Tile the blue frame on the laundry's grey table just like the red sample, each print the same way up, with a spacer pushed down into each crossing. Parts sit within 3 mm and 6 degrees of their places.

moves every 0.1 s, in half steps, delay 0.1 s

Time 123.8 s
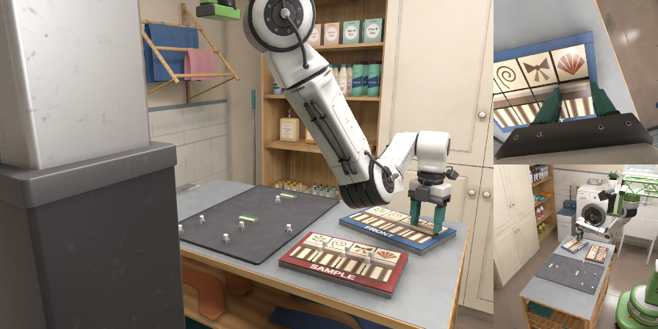C514 R623611491500600500560500420055e560559434

R500510500
R501510498
R500508497
R500506497500498500510
R501502498500498500506
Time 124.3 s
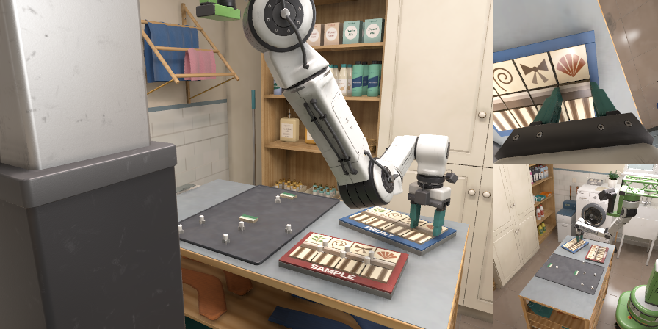C514 R623613491500600500560500420055e560560434

hold
hold
hold
hold
hold
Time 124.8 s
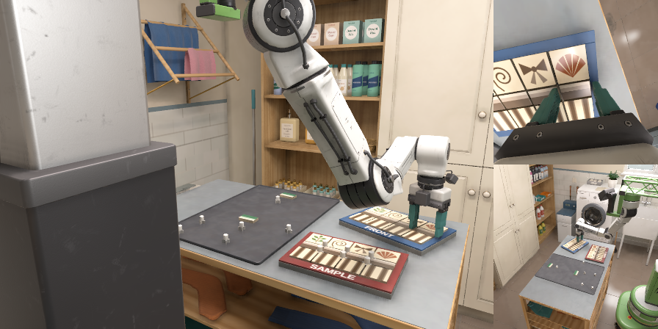C514 R623613491500600500561500421061e560559434

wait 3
R500488500
R496476499500502500464
R476470502500504500500
R448474506500506500500
R416484512499508502500
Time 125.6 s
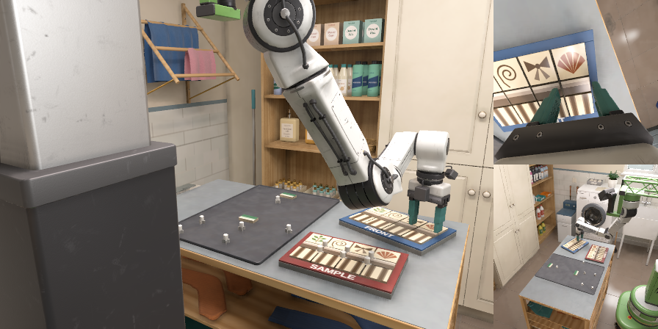C514 R620609491500600500559500419061e557561433

R392492514499510502500
R378498516499512502500
R376500515500514500500
R375500516500514500500
R374500518499512502500
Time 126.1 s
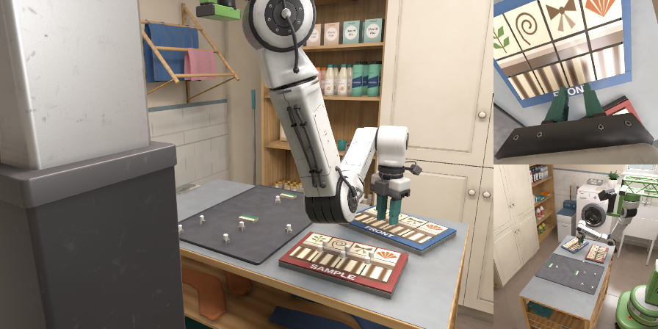C514 R591607495501600501550500414025e535570432

R374500515499512502500
R374502515500512500500
R372502517500512500500
R375500516499512502500
R381500515499512502500
